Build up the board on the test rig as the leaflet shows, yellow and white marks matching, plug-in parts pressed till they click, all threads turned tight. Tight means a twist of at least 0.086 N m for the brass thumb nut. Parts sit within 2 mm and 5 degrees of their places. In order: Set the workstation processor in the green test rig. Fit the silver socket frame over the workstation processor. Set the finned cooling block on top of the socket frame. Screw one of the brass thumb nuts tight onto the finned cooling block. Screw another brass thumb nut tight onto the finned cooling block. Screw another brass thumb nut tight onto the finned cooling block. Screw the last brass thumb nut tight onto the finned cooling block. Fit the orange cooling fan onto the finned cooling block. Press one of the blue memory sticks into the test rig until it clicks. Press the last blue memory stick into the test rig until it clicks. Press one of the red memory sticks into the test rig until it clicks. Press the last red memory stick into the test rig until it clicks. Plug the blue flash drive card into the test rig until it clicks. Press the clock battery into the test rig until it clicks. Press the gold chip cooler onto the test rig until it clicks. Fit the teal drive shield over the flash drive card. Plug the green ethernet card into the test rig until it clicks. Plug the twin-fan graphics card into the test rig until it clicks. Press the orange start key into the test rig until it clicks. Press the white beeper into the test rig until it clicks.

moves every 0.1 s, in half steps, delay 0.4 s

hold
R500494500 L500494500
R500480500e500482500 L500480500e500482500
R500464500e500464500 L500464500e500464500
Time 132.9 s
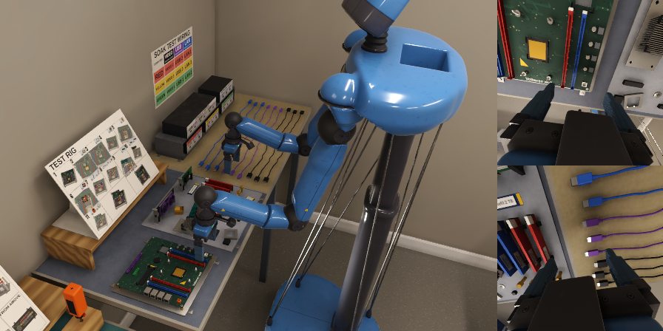C535 R494775641500600500533500594094e571737633 L475775516500600500532500595094e550742525

R500460500e500458500 L500460500e500458500
R502464499e502462499 L502464499e502460499
R502476499e502472499 L502476499e503472501
hold
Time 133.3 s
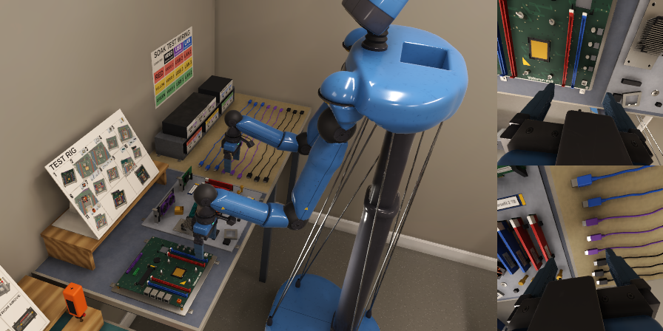C535 R494770641500600500533500594094e571733633 L475771516500600500532500595094e550738525

R500500500
hold
hold
hold
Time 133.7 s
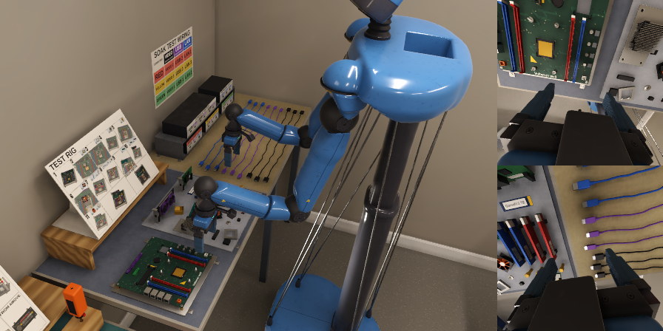C535 R494765641500600500533500594094e571727633 L475766516500600500532500595094e551732525

R523500521500502500500 L520492518500500506500
R546502542500506500500 L542486537499498513500
R566504560500510500500 L561482553498498518500
R579504572500510500500 L574478564500498517500
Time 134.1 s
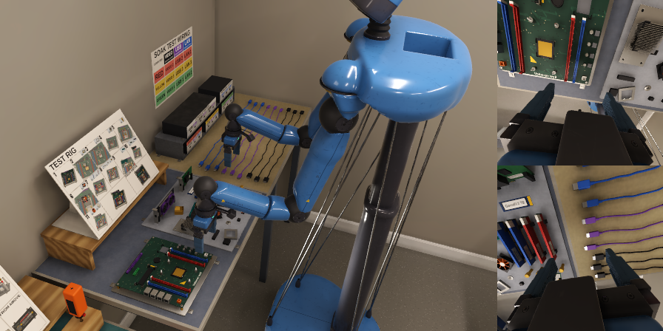C535 R494765641500600500533500594094e571727633 L475766516500600500532500595094e551732525

R585504574501510502500 L579478566500498517500
R583506575501512502500 L579480566499498520500
R580506574503512501500 L577480565500496522500
R580506574502512499500 L575480565501496519500
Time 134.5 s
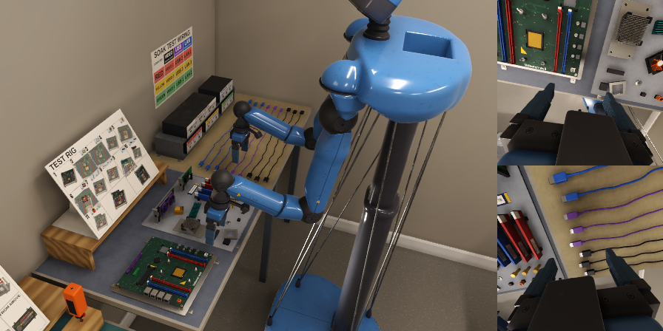C535 R507766653500600500539500592094e582731636 L487762527488599499531505595094e568735528

R577506571502510499500 L571480562501498519500
R573506566502510499500 L568482559500498517500
R567506562501510497500 L562482555499498515500
R558504557499508498500 L556484549501500514500
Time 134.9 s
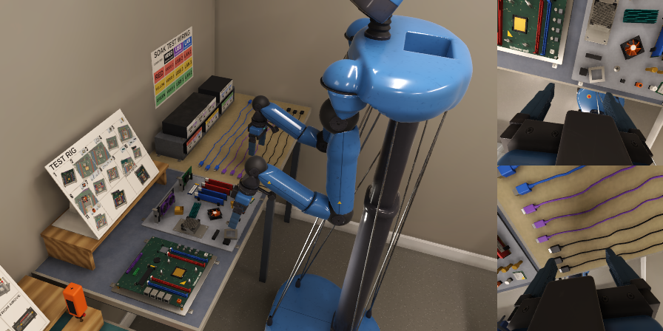C535 R526767670498600500547501588094e594734636 L505757542473596497527510596094e591732522

R555504554499508498500 L552486546501500514500
R557504553501508497500 L552486546501498513500
R557504553501508497500 L552486546501498513500
R551504549502506499500 L547488544501498513500
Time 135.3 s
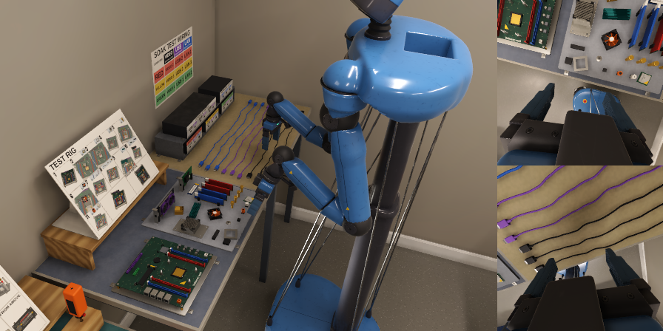C535 R541769684499600500553501585094e600734635 L519753554460592497525514596094e596728504

R542504542500506500500 L540490538499498509500
R530502527 L529492525500500506500
R513500512 L513496512
hold
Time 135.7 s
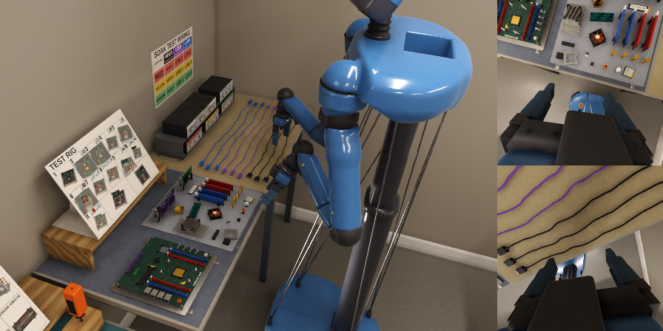C535 R553770695499600500558500582094e602734636 L530750564450587496521516596094e582728495

hold
hold
hold
B500502495
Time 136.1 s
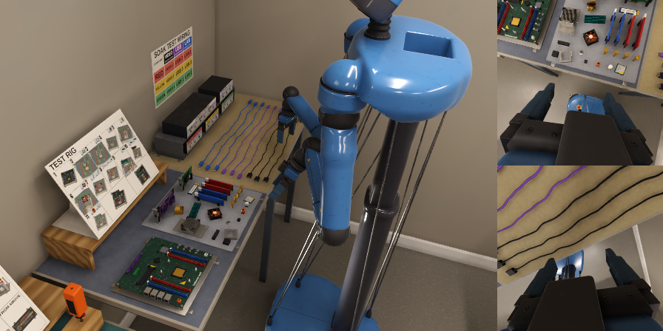C535 R557770699499600500559501581094e602734637 L534749567448585496521517596094e577729496

B502508482
B504517464
B506524450
B506527443
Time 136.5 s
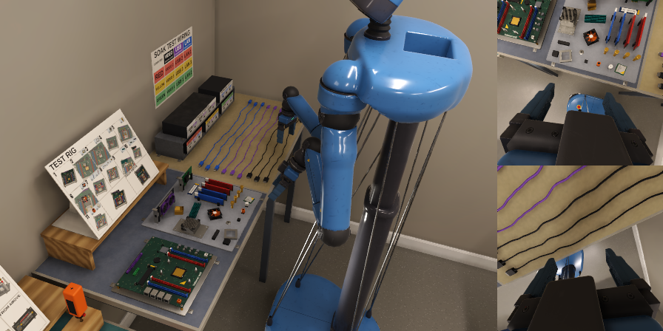C535 R558770699500600500560500580094e602734637 L534749567448585497521517596094e576729496

B506526445
B505521454
B504514468
L505498507498500501500 B502505486
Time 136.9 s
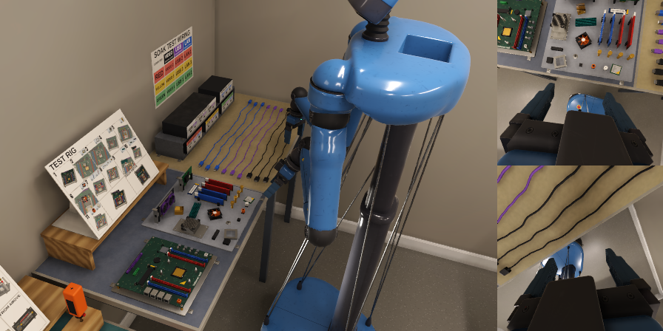C535 R571770697500600500570501571094e606734629 L529749570448585504535517592094e561729493

L505498507
hold
hold
hold
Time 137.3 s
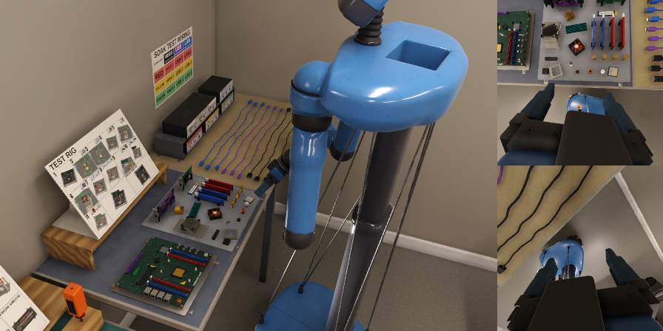C535 R579770693500600500577500564094e608734623 L524749571449585509544517588094e549729493

hold
hold
hold
hold
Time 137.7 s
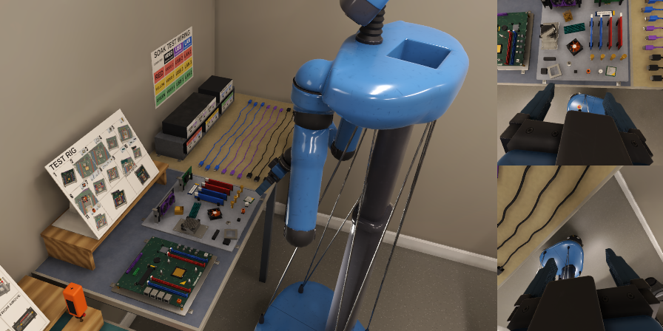C535 R580770695499600500577501564094e608734623 L525749572448585509544517588094e549729493

hold
hold
hold
hold
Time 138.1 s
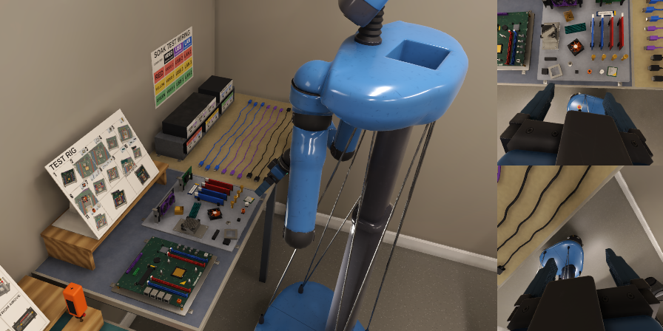C535 R579770694500600500577500564094e608734623 L525749572449585509544517588094e549729493

hold
hold
hold
hold
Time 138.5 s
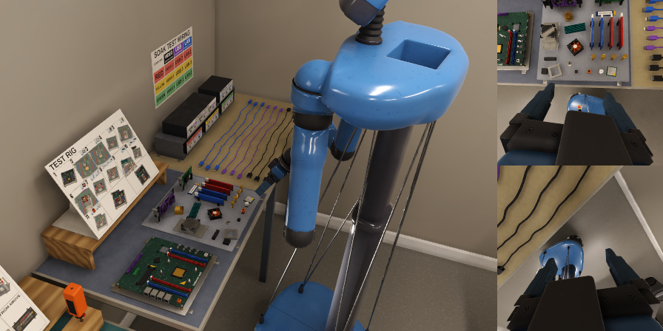C535 R579770694500600500577500564094e608734623 L525749572449585509544517588094e549729493

L494514513504480494490
L487528527508458486477
L484536536513444484500
L484542543519436482464
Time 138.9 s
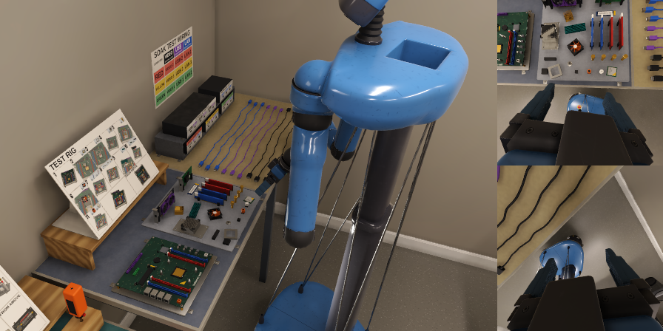C535 R579770694500600500577500564094e608734623 L525749572449585509544517588094e549729493

L484546547519434478500
L484548547518434474476
L484550547515436473500
L485552549511436472496
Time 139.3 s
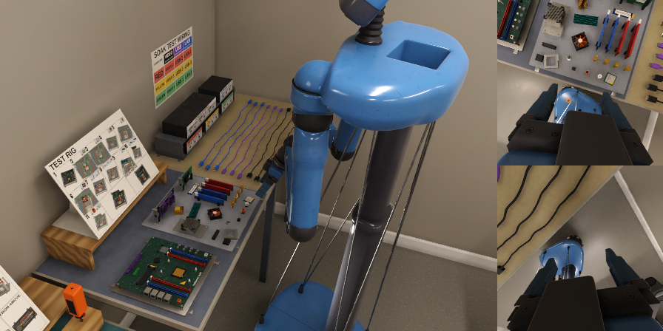C535 R579770694500600500577500564094e608734623 L522755578456590500513507599075e553732503

L486552546507434474500
L486552546506434476500
L486550546511438483500
L485544544515442490500
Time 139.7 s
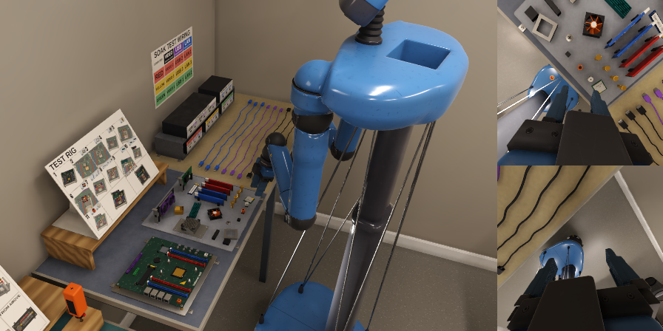C535 R579770694500600500577500564094e608734623 L518768590480598493457498590040e553735522

L488536535515454494500
L492526524511468496500
L496512512507482497500
hold
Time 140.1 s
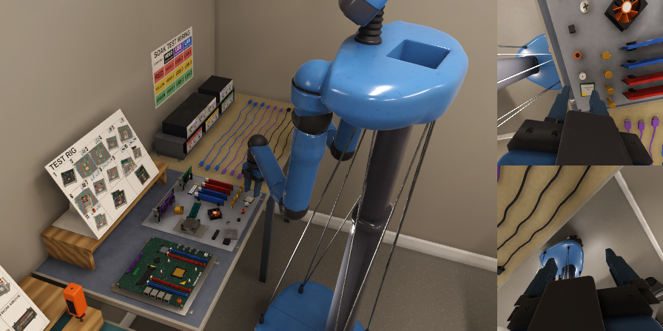C535 R579770695500600500577500564094e608734623 L515779600496600493423502564040e549734531

L500500500
hold
hold
L502514499
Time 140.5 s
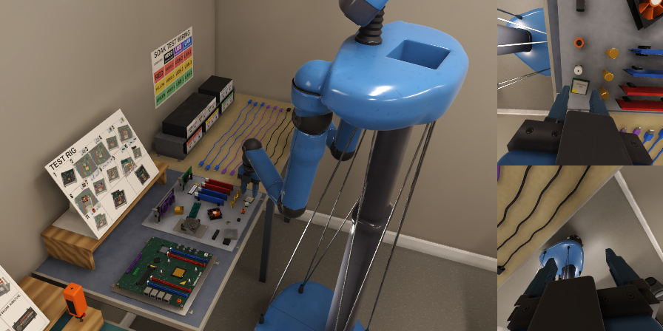C535 R579770694500600500577500564094e608734623 L513783604500600500411500546040e548734533

L502530499501502502500
L502532499
L502526499
L500514500
hold
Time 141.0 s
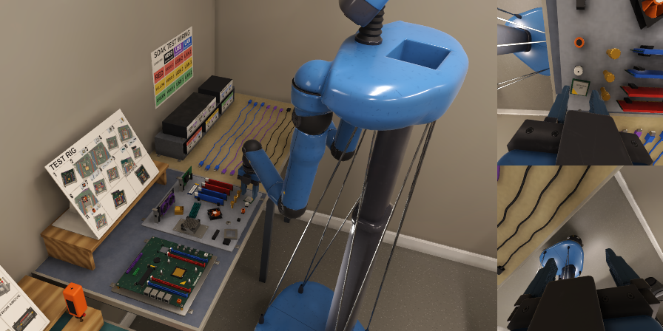C535 R579770694500600500577500564094e608734623 L514787604500600500411500546040e548734532

hold
hold
hold
L500500500500500500497
